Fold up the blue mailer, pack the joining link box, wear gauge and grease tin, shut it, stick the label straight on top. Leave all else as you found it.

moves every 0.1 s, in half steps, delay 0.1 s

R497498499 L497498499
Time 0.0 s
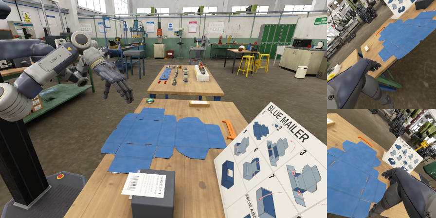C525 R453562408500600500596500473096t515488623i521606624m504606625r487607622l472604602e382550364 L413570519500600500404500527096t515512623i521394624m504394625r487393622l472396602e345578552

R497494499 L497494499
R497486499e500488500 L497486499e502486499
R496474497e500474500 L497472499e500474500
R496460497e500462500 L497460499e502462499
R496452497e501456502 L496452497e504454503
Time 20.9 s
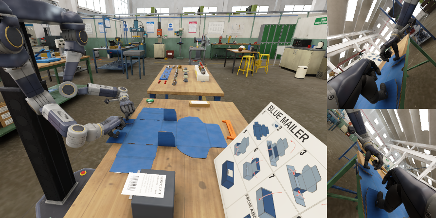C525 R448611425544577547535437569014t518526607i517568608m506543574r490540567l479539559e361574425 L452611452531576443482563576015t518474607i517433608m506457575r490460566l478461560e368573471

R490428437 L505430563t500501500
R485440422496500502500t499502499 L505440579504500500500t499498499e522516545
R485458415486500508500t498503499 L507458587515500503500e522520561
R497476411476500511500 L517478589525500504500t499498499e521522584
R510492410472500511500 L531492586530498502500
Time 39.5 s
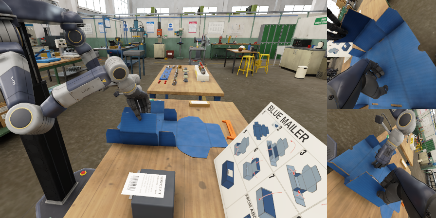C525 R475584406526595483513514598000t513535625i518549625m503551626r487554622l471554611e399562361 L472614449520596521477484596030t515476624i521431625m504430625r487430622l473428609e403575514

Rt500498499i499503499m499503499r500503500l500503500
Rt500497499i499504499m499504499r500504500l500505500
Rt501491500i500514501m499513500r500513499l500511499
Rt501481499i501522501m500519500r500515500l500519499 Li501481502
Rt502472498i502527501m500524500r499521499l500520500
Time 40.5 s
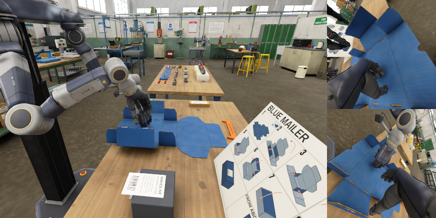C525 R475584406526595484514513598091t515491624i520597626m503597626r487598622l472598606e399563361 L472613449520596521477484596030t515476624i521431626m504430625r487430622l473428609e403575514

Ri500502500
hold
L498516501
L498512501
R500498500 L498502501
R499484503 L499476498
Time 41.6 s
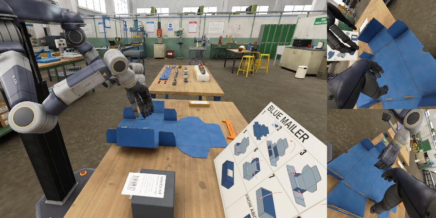C525 R475576409526596487515509598090t515494624i521600625m504600625r488600621l472599605e402561360 L477597450521596516486487598033t515476624i521425626m504430625r487430622l473428609e411571516

R494504535506516503500 L576428527485532501500
R490506544507524505500 L582438528484530500500
R487508551509532504500 L574460528487520501500
R484510554510536506500 L565484528494510501500e545454503
R484512554510536506500 L564510529
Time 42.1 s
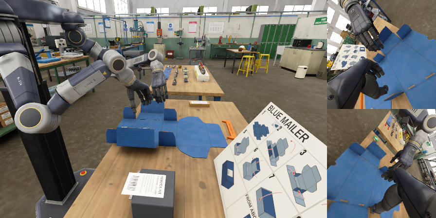C525 R474577420520597489536503593090t515494624i521600625m504600625r488600621l472599605e401563364 L498582457522598498510500599031t515476624i521430625m504430625r487430622l473428609e429557520

R485516552508534507500 L564528529500500500500
R486520542508528507500 L546536522
R490522531506522503500 L528538514501500502500
R493530517504512503500 L511536508501500502500
R496542505 L501532502
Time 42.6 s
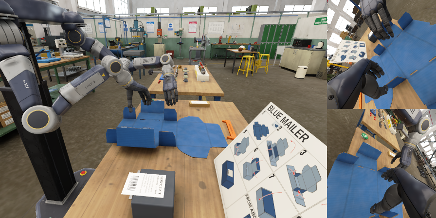C525 R470582432512599492559500581090t515494624i521600625m504600625r488600621l472599605e398568372 L511590462520598498511500599031t515476624i521430625m504430625r487430622l473428609e436550518

R497560499 L497534499501500502500
R497576499 L497532499
R497584499 L497530499501500502500
R497582499 L497530499
R497570499e474510507 L497528499
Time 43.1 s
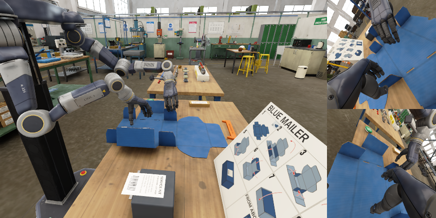C525 R470602432511599492559500581090t515494624i521600625m504600625r488600621l472599605e389573376 L511599462518598498511500599031t515476624i521430625m504430625r487430622l473428609e436551515

R497556499 L498526501499500503500
R499542498 L497516499
R498532501 L497504499
R498526501
R496520502
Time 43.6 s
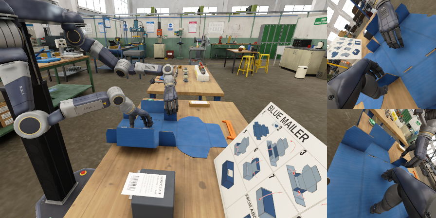C525 R470615432511599492559500581090t515494624i521600625m504600625r488600621l472599605e384575378 L511604463517599498511500599031t515476624i521430625m504430625r487430622l473428609e436552514

R497510499
Ri501500500
hold
Ri502499500
Rt501500500
Rm501499500
R497510499498500501500 Lt500496500i500504500m500505500r500506500l500505500
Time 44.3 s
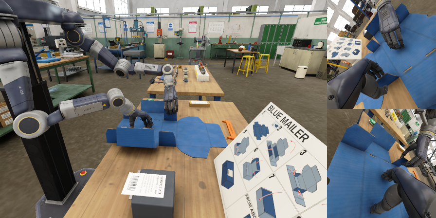C525 R470615432512599493559499581091t515494624i521600625m504600625r488600621l472599605e383576378 L511603463517599498511500599031t515476624i521430625m504430625r487430622l473428609e436552514

R496512497
R496514497t500501501i501499501 Li500504500m500505500r500506500l500505500
R498516496m499500500 Lt500497500i500504500m500505500r500506500l500505500
Lt500497500i500504500m500505500r500506500l500506500
Lt500496500i500504500m500505500r500506500l500506500
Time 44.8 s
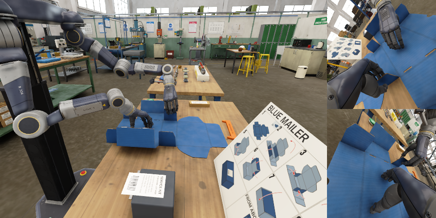C525 R471615432512599493559498581090t515494625i521599626m504599625r488600621l472599605e383576378 L510603463517599498511500599018t515471624i521437625m504439625r487440622l472437609e436552514

Rt500502500i500499500m500499500 Lt500496500i500504500m500505500r500506500l500506500
Rt500507501i500497500m500498500 Lt500496500i500504500m500505500r500506500l500506500
Rt500513502i500494501m500497500 Lt500496500i500504500m500505500r500505499l500506500
Rt500512502 Lt500496500i500505500m500505500l500505500
Rt500509501i500495501 Lt500496500i500505500m500505500
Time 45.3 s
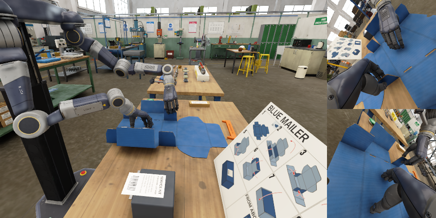C525 R470615432512599493559499581089t515494625i521599625m504597625r488600621l472599605e384576378 L510603463517599498511500599006t515465624i521442625m504446625r487448622l472445610e436551514

Rt500506501i500496501m500501500 L502500499t500496500i500505500r500501500
Rt500505501i500497501m500502500 Lt500499500i500504500m500501500r500502500
Rt500504501 Lt501488496i499505498m500503498r500504500l500503500
Rt500503500i500498500 Lt502476490i499510495m500507496
Rm500501500 Lt504467483i499514492m501509494r501505498
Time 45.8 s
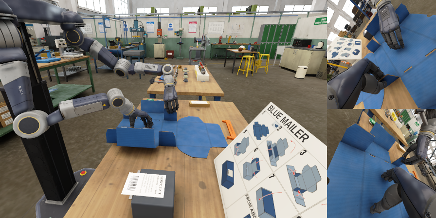C525 R470615432512599493559499581089t515494625i521599626m504598625r488600621l472599605e384576378 L511603463517599498512500599000t516463624i521449625m504449625r487450622l472449610e437551513

L500498500t504469484m501509495r502506497
Rt500503501 L490492499500498500500t503469484i497514493m501510495r502507497l501501500
Rt500503501i500499501 L481488499i494513494r501506497
R495516496 L475486500t503468484
L473486501
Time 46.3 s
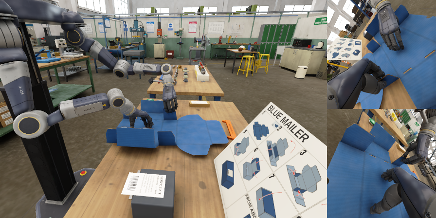C525 R471615432512599493559499581090t515494624i521599626m504598625r488600621l472599605e384576378 L509602463518598498511500599000t515462624i520449624m504449625r487450622l473451610e435553515

Rt500502500 L473486501
Ri499499500 L473488501500500500500
L470494500499500498500e477516520
R501518493 L469498501499500494500
L468500499497498486500
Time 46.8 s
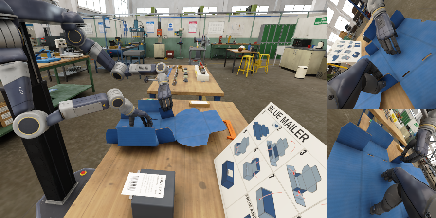C525 R470615433512599494558498581093t516492623i523601625m504599625r488600621l472599605e383576378 L502601464521598498511500599000t514462624i517449624m504450625r487451621l473451610e428559520

L467502498497498479500
L465508499497500474500
L465514499496502472500
L465518499496500472500
L463524500497500474500i503515493m501508496r501504498
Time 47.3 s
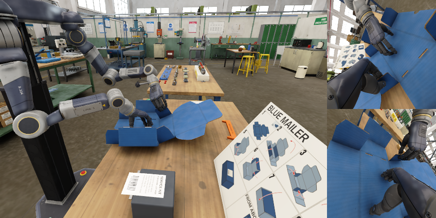C525 R470616432512599493558499581094t516492623i523601625m504599625r488600621l472599605e383576378 L496601464543590495511500599000t513462624i517449624m504450625r487451621l473451610e414568522

L465528499497500479500
L468530499499500485500
L472534499
L477536499501502506500
L479538500i503515493l500501499
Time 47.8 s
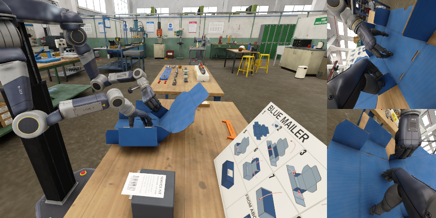C525 R470616432512599493559499581093t515492624i522602625m504600625r488600621l472599605e384576378 L490603465559581494510500599000t511461623i517448624m504449625r487450621l472451610e396576517

L482540501
L485542501503500510500
L489542504
L496536505
L503528505501498506500
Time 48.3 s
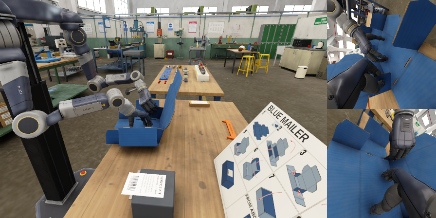C525 R470616432512599493559499581093t515493624i522602625m504600625r488600621l472599605e384576378 L484607464556582494511500599000t512458622i516445625m504448626r487451621l472451609e391578514

L507524505
hold
R503510494
R503502494
R503480496
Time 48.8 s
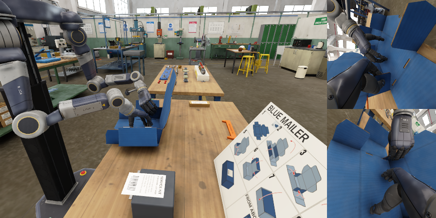C525 R470615432512599492559500581091t516494624i521601625m504600625r488600621l472599605e384576378 L484607464556583494511500599000t513457622i516445625m504448626r487451621l472451609e391578514

R504460498
R503466501t500499500i500500499
Ri500501500
R498498501i500501500
hold
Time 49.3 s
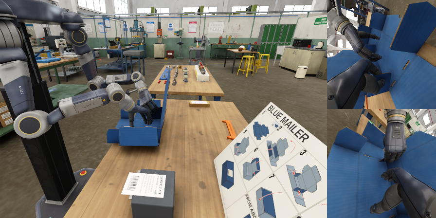C525 R470610431511599492559500581090t515494624i521600625m504599625r488600621l472599605e386575377 L485608464555583494511500599000t514457622i516444625m504448626r487451621l473452609e391578514

hold
hold
R500502500
Li503520491m501511494r501503499
Lt505474486
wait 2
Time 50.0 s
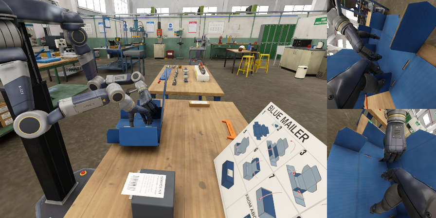C525 R470610431511599492559500581090t515494624i521599626m504599625r488600621l472599605e385575377 L485608465555583494511500599000t516457622i521444626m506448626r488452621l473452609e391578514

hold
hold
R496458509500492500500t500509500i500492500m500492500r500491500l500493503 L499512507501498506500t501474487m499510495
R492420514500484500500t500513500i500489500m500488500r500487500l500489504 L496512514502494508500
R481420503499478498500t500512500i500490500m500488500r500487500l500489503 L495512516502490508500
R469444490498474496500t500512500i500490500m500488500r500487500l500488501e504490477 L495514516502488508500
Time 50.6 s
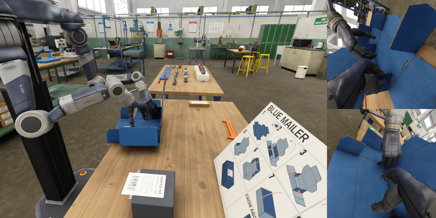C525 R470601433512599493554500584074t515502624i521592626m504592625r488592621l473591609e389574375 L485608466554584495509500600000t516457622i522445626m504448626r487451621l472452609e391578514

R454458470499470494500t500512500i500489500m500488500r500488500 L496514514r501505498l502502499
R445468455498466492500t500511500i500489500m500488500r500488500l499496498 L497512511501496506500
R440474444496466489500t500510500i500489500m500489500r500494500l499493499
R440478440495466487500t500508500i500494500m500495500r500495500l500497500 Lt503471485l503501500
R439482438494468485500t500502500i500494500m500497500r500496500l500495500
